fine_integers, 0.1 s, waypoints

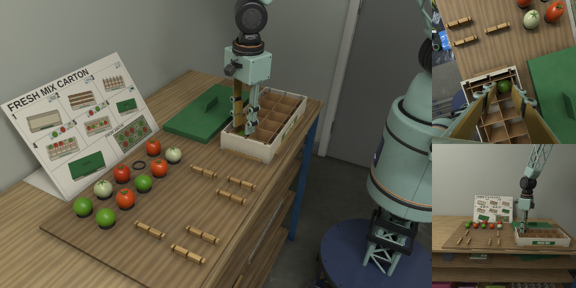R 544 298 98, 0 0 -100, 91 -42 0, 47. Base. Camera 161 1184 695, 39 -72 -58, -88 -48 1
54430,29803,9808,-26462,-16915,14,4733,0,0,0

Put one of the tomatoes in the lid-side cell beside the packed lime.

54518,29852,10508,-26506,-16845,-2,5825,49,-1,1
